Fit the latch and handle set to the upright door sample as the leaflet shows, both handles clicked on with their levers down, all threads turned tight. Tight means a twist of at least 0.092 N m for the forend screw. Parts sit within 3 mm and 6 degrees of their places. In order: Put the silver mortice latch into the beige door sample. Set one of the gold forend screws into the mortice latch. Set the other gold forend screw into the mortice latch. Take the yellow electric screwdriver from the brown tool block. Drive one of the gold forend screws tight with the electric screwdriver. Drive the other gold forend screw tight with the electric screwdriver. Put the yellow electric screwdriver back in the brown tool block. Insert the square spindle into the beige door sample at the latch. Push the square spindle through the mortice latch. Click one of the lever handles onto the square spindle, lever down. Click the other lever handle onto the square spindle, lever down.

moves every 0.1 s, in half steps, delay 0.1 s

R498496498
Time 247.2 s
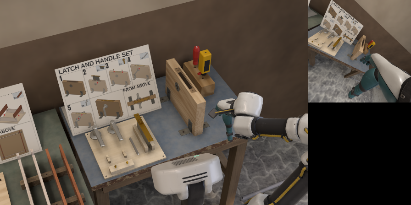C545 R560787510500600500472500596096t515488623i521606624m504606625r487607622l472604602e611707425

R498492498
R498480498e506488500
R498464496502500500500e508472499
R498450496e502456496
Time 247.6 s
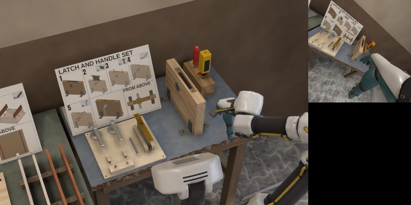C545 R560783510500600500472500596096t515488623i521606624m504606625r487607622l472604602e610703424

R498444496e487446491
R496446498e494452494
R496452498e506460500
R498454500e512462503
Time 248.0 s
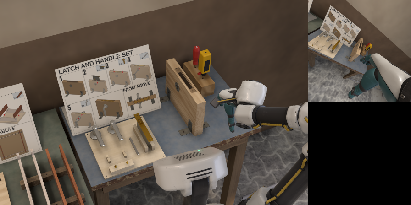C545 R560772509500600501472499596096t515488623i521606624m504606625r487607622l472604602e607692422

R500454500e510462503
R498454500e508460503
R496454498e508460503
R496450498500500500500e510460497
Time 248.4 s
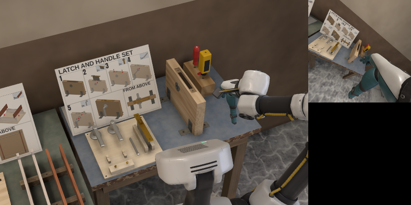C545 R560763509499600501472499596096t515488623i521606624m504606625r487607622l472604602e607681422

R498448496e512460497
R498458496502500500500e518468505
R498474498e521482506
R498490498500500500500e514498505
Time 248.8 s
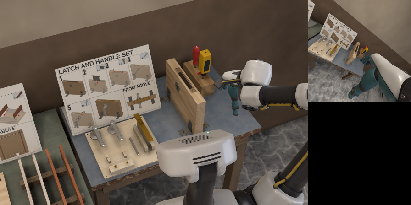C545 R560754509499600502472498596096t515488623i521606624m504606625r487607622l472604602e609673422

hold
hold
hold
hold
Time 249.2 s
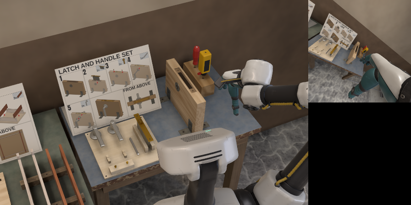C545 R560754509499600502472498596096t515488623i521606624m504606625r487607622l472604602e609673422

B501498502
R498496500 B507491512
B515480527
B524469542
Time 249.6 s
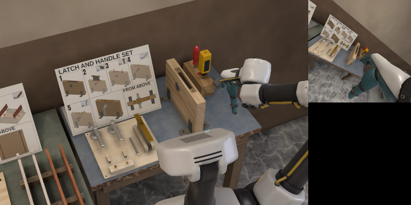C545 R558753512499600503468497595096t515488623i521606624m504606625r487607622l472604602e612674430

B531461553
B535455560
B536454562
B535456560
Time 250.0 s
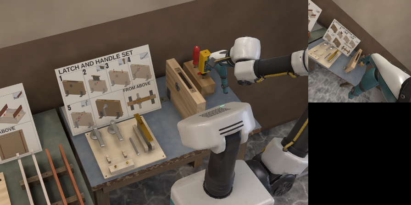C545 R550755539499600501452498588096t515488623i521606624m504606625r487607622l472604602e615674464

B530462553
B524471542
B515481527
B506491512
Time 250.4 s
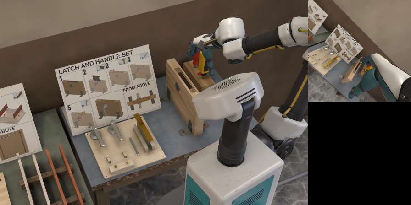C545 R539755555499600501441499581096t515488623i521606624m504606625r487607622l472604602e613672487

B499496506
B495493510
B492487519
B489481527
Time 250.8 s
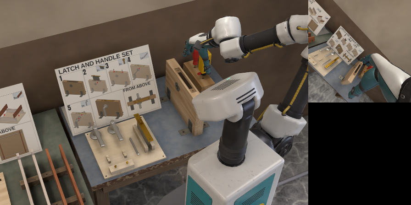C545 R538754553499600502438498579096t515488623i521606624m504606625r487607622l472604602e616674492

B487476534
B485471541
B484469545
B482466549
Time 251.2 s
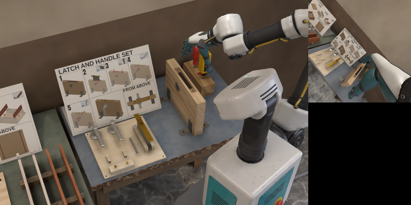C545 R537754555498600501429498571096t515488623i521606624m504606625r487607622l472604602e622674502

B481465551
B481464552
B481464551
B481465550
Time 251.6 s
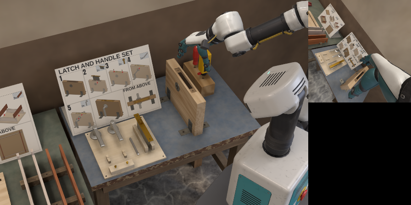C545 R535754554498600501419498559096t515488623i521606624m504606625r487607622l472604602e626674516

B483468546
B485471542
B487475537
B489480531
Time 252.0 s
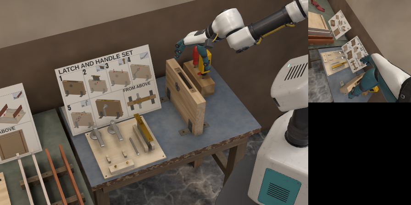C545 R533754554498600501412498548096t515488623i521606624m504606625r487607622l472604602e628673527

B491484523
B494490515
B497495507
hold
